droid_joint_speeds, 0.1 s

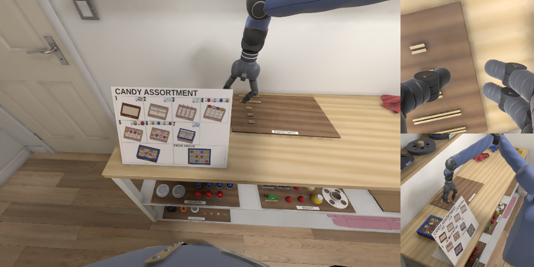R joints 120 28 -116 105 -70 22 90, 752 -100 130, 1 4 -100, 25 97 4, 39, tips 0 -32 177, 15 30 178, -15 30 178. Torso joints 521. Base. Camera 135 5 555, 66 8 -74, 11 -99 0

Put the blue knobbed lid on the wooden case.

done
